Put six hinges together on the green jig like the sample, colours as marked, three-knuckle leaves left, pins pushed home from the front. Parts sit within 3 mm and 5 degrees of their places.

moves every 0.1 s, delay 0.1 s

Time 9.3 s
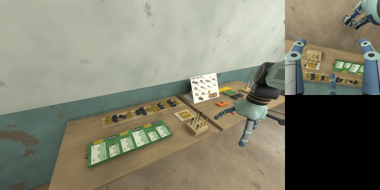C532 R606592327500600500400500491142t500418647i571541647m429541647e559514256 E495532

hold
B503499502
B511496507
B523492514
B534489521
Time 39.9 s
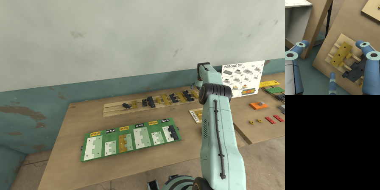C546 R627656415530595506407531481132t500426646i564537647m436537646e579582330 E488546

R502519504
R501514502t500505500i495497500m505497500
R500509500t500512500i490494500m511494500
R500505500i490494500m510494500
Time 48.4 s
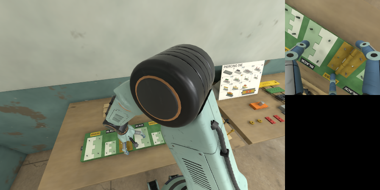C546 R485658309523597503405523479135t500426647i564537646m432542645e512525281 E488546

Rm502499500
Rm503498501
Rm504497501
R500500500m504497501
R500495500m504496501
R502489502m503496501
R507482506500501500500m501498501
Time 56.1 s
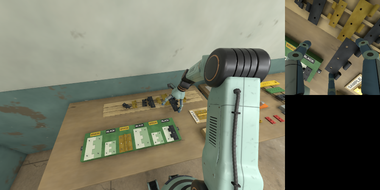C546 R550650369476597496595524519133t500429650i568535648m432534648e554531305 E488546

R451499457
R451499457
R451498457
R451498456
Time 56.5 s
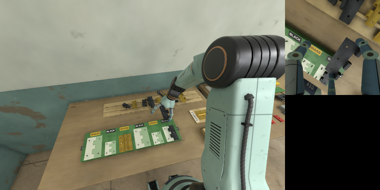C546 R529650350476597496595524519133t500429650i568535648m432534648e545522294 E488546

R452498457
R451499457
R451499457
R452499458499500502500
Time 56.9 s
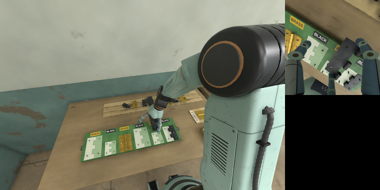C546 R508650331476597496595524519133t500429650i568534648m432534648e538517285 E488546

R456501461
R463505468
R473509477
R484510487
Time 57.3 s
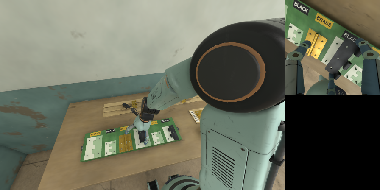C546 R491651316475597496595525519133t500429650i568534648m432534648e532517281 E488546

R492510493
R497506498
hold
hold
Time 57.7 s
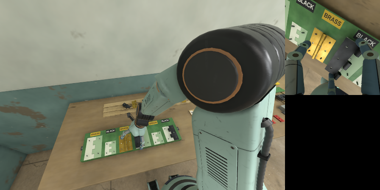C546 R488655313474597496595526519133t500429650i568534648m432534648e530518282 E488546

hold
R500500500
hold
hold
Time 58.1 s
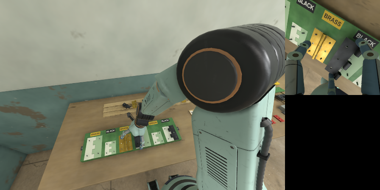C546 R487655313474597495595526519133t500429650i568534648m432534648e530518282 E488546

hold
R502501500500499500500
R503502500501499501500
R502503500
R501503500500500501500
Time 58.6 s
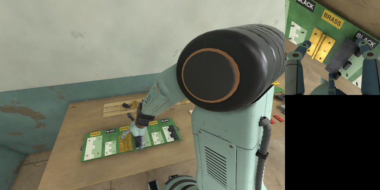C546 R488655313473596496594527520133t500429650i568534648m432534648e530518283 E488546

R500502500
R500501500
R500501500
R500501500
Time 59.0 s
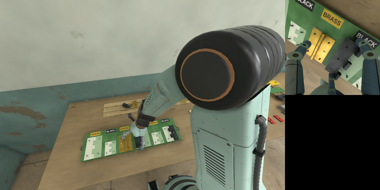C546 R488656313473596496594528520133t500429650i568534648m432534648e529519284 E488546

hold
R500500500
hold
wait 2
Rt500499500i490498503m510498503
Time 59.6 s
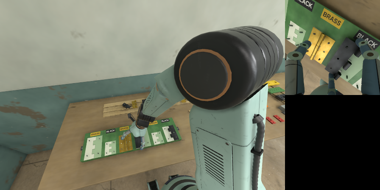C546 R488657313473596496594528520133t500429650i568534648m432534648e529519284 E488546

R500501500t500492497i498502500m503502500
Rt500486495i506507497m494507497
R500499500t500485494i508509495m492509495
Ri508508495m492509495
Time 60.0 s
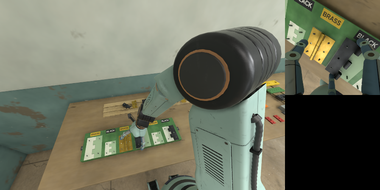C546 R488657313473596496594528520142t500417645i572540646m428540646e529519284 E488546

R499499499i504504497m496505497
Rm499502499
R499499500
hold
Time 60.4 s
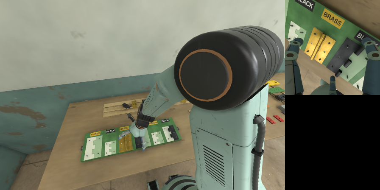C546 R488656313473596496594527520142t500412643i576544643m424544643e529519284 E488546

hold
hold
R500495500
R502488502
R508481507
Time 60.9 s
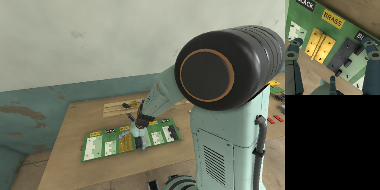C546 R488655313473596496594528520142t500412643i576544643m424544643e530518282 E488546

R516477515
R527483526500500499500
R536491537
R543498544
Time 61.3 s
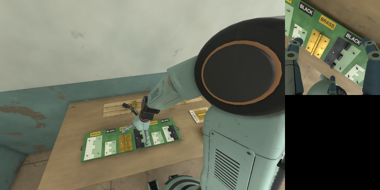C546 R496647321473596496594527520142t500412643i576544643m424544643e537516281 E488546

R547502547500500499500
R548504547
R548505548
R548505548500500498500
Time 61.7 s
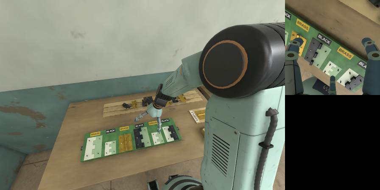C546 R516647342473596495594527520142t500412643i576544643m424544643e543521292 E488546

R548505548
R548504549
R547504548501500498500
R547505547
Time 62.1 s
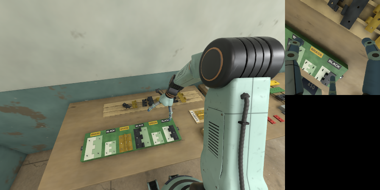C546 R537649362475597495595526520142t500412643i576544643m424544643e551530304 E488546

R548505548
R548504548
R547504547501501499500
R545506546
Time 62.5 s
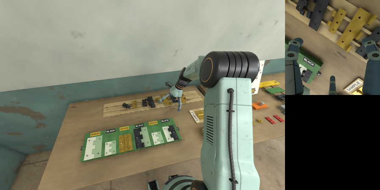C546 R558651383476597495595525520142t500412643i576544643m424544643e561544317 E488546

R543507544501500499500
R536508536
R528508529
R518507520
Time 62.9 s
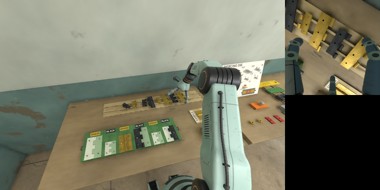C546 R575654400476597495595524519142t500412643i576544643m424544643e570563326 E488546

R511506512
R505504506
hold
hold
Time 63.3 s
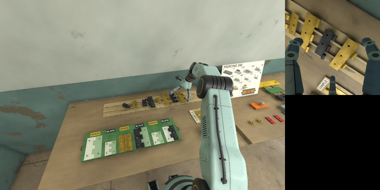C546 R579656405477597495595524520142t500412643i576544643m424544643e572569328 E488546

hold
hold
hold
hold
R500507499
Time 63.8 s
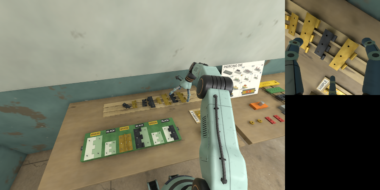C546 R579656405477597496595524520142t500412643i576544643m424544643e572569328 E488546

R500514499
R501516499
R500514500t500508503i495497503m506496503
R500509500t500514503i490494503m511493503
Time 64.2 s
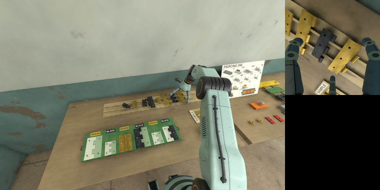C546 R579662405477597496595524520142t500413644i576543644m425544644e572571329 E488546

R500505500
Rt500506501i493496501m507496501
R500501500t500500501i498500501m501500501
Rt500499500
Rt500498501i492497502m507497502
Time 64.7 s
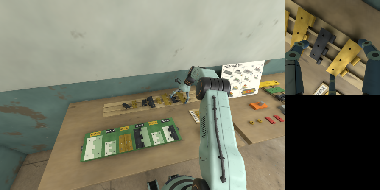C546 R579664405477597496595524520141t500424647i570539646m431539646e572572329 E488546

Rt500498501i487493503m513493503
Rt500502502i482491503m518491503
Rt500506502i479490503m521490503
R500498500t500506502
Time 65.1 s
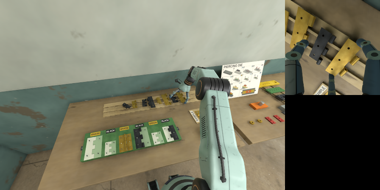C546 R579664405477597496595524520134t500425649i568534646m432533646e572572329 E488546

R500495500
R500491500t500502501
R500485500
R500480500
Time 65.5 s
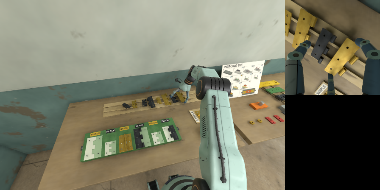C546 R579660405476597496595524520130t500429650i568532646m432531646e572570329 E488546

R500476500
R500476500
R500484500
R500494500
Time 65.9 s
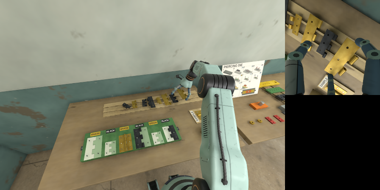C546 R579651405477597496595524520130t500430650i568532646m432531646e571566327 E488546

hold
hold
R500500499
R496499496
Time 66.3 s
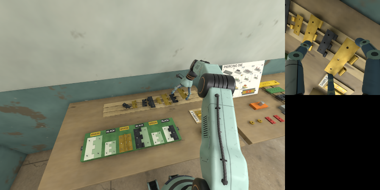C546 R579651405476597496595524520130t500430650i568532646m432531646e571566327 E488546

R490499493
R481499487500496500500
R473500481499491500500
R463499474500484501500
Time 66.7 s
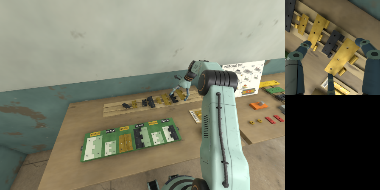C546 R572651399477597494594524525130t500430650i568532646m432531646e567558325 E488546

R455499468500476501500
R450499465500469502500
R448500464500465502500
R448500463500463503500
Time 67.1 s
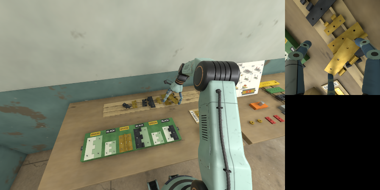C546 R551652384479597485574526562130t500430650i568532646m432531646e556547319 E488546

R446499462500460503500
R446499463501457503500i480496503
R445499462502455503500
R445500462502455504500
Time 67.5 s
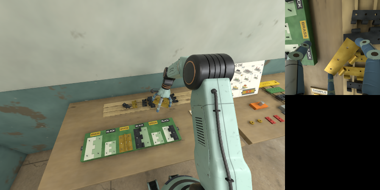C546 R528652367488596476521526594130t500430650i568532646m432531646e542539313 E488546

R447500463503455504500
R446500462503454504500
R447499462504455504500
R446499461504454504500
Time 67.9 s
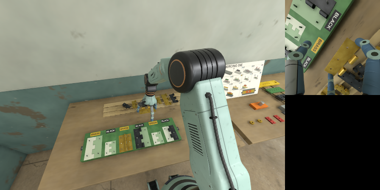C546 R505652351500597477455520587130t500430650i568532646m432531646e529534304 E488546

R447499461505455505500
R447500461505458505500
R447499461505459504500
R446499461505460504500
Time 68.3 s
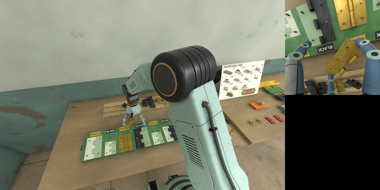C546 R482652334507599487410512541130t500430650i568532646m432531646e518530294 E488546

R447499461505463505500
R448500461505467504500
R448500462505471504500
R449501463504478503500i481496503
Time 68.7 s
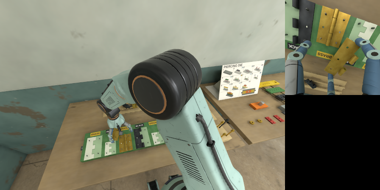C546 R459652317505600498400505492130t500430650i568532646m432531646e507529284 E488546

R452502465502486502500
R460506471
R470509479500499501500t500492497i498503501m502503501
R482511488500500501500t500496497i497504501m502504501
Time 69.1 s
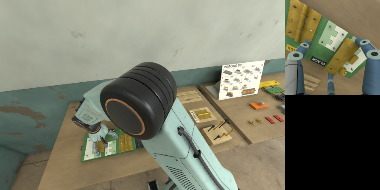C546 R442654305505600501402505479131t500428650i568532646m432531646e498533279 E488546

R492510494t500498497i496504501m503505501
R497506498i494504501m505504501
Ri493504501m507504501
R501500500i492504502m508504501
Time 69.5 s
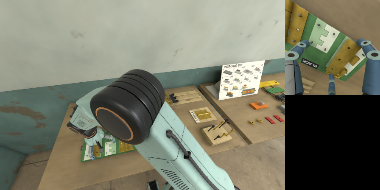C546 R440657303504600501402504479137t500426647i568538646m431538646e495535279 E488546

Ri491503502m509503501
Ri490501502m510501502
Ri489499502m511499502
Ri489497502m512498502
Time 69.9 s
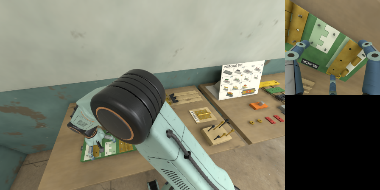C546 R440657303504600501402504479139t500426647i568541645m432541645e495534279 E488546

Ri488497503m512497503
Ri487496503m513496503
Ri486496503m514496503
R500500500500500501500i486495503m514495503
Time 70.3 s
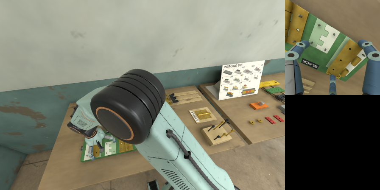C546 R440657303504600501402504479138t500426647i568540645m432540645e495534279 E488546

R501504500499500503500i485495504m515495504
R502508500499500504500i484496504m516495504
R502508500i483496504m517496504
R501505499500501501500m517496504
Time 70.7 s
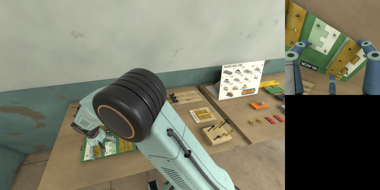C546 R440660303500600500402500479137t500425646i568538646m432537645e495535280 E488546

Ri482496503m518496503
R499500500500500501500i481497503
R499499500t500503501i488497503m512497503
Rt500507502i486496504m514495504
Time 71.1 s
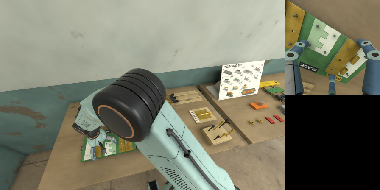C546 R440660303500600500402500480136t500425646i568536646m432536646e495535280 E488546

Rt500501500i495501501m504501501
R499499500i494501501m505501501
Ri493502501m506502501
Ri492502501m507501501
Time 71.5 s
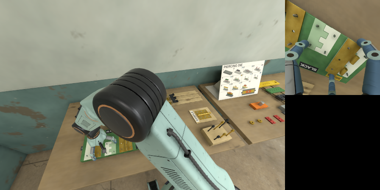C546 R440660303500600500402500480137t500425646i569536645m432536646e496535280 E488546

R500499500i493503502m506502502
Rt500490498i504510499m495509499
R499500500t500487497i505511498m494510498
Rt500487497i506509498m493509497
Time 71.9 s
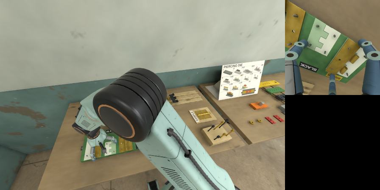C546 R440660303499600500402499480142t500417645i571544645m428544645e496534280 E488546

R501500500t500494498i505501498m495501498
Rt500499499i503498499
R502500501t500501500i501497500m499497500
hold
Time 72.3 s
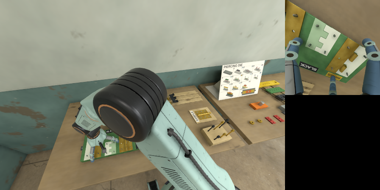C546 R440660303499600500402499480142t500412643i576545643m424545643e496534280 E488546

R501499500
hold
hold
hold
R501494501
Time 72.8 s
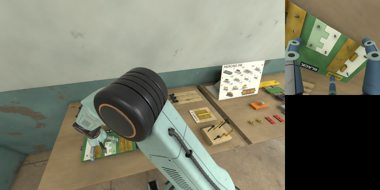C546 R441660303499600500402499480142t500412643i576545643m424544644e496534280 E488546

R503487502
R508480507500501500500
R516478513500504500500t500506503i494496503m506497503
R529481523500513501500t500512503i489493503m511494503
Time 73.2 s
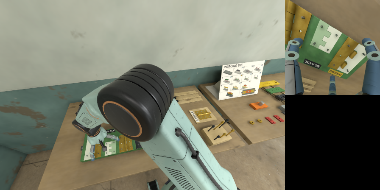C546 R443653305499600500402499481142t500412643i576545643m424544644e502530279 E488546

R540488532499523502500t500511503i489493503m511494503
R548495538498532503500t500507501i494496501m506496501
R551500541498538503500i497498500m503498500
R552502542497543503500t500502500
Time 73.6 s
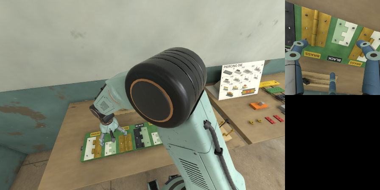C546 R461649319495600499402495519135t500424647i565538647m435538647e514525284 E488546

R552502542496545503500t500497501i496498501m504498501
R553502542495548503500t500501502i492495502m508495502
R553502542494550503500t500501500i499500500m501500500
R550502540494549503500t500506501i496498501m504498501
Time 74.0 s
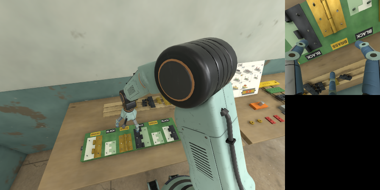C546 R483650337488599497438495578127t500424648i560534648m440534648e526524291 E488546

R551502541493550503500t500502499i505503499m496503499
R550502540491549503500i504502499m496502499
R551502540490549502500
R552502541490549502500
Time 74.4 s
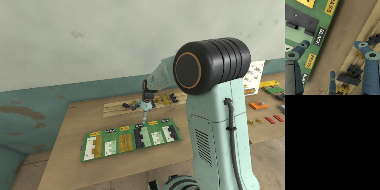C546 R505651355481598496508505600129t500427647i563536647m438536647e536528301 E488546

R551502541489548502500
R552502542488546502500
R554502543488544501500
R552502542489539501500
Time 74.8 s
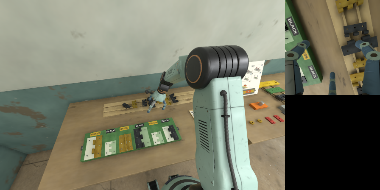C546 R528651373474596494570522568131t500427647i564537647m436537647e548537311 E488546

R552502541490536501500
R550504540492527501500
R548505538494519500500
R540506531497510500500
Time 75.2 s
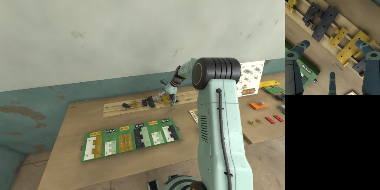C546 R550653391470595494592531525131t500427647i564537647m436537647e559551322 E488546

R531507525
R520507517
R512505510
R506503505
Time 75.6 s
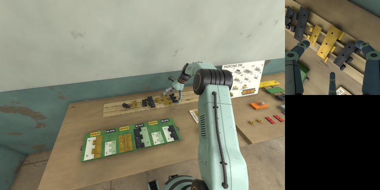C546 R562655401469595494593532519131t500427647i564537647m436537647e565562327 E488546

hold
hold
hold
hold
hold
